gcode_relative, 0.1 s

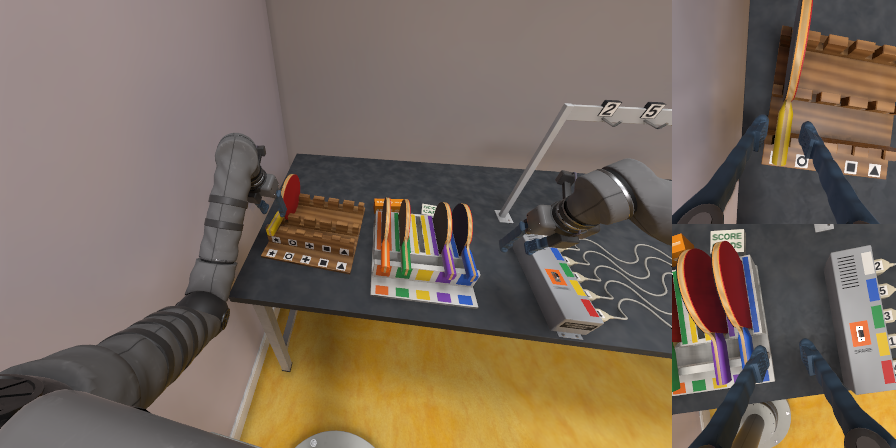R 592 -313 960, 37 3 -93, 8 -100 0, 42. L 629 335 916, 37 0 -93, -1 -100 0, 42. Camera 100 19 1430, 70 16 -70, 23 -97 0

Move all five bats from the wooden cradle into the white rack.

T1 G91 G1 X0.0 Y0.1 Z0.0
T2 G91 G1 X2.0 Y-0.5 Z-6.0
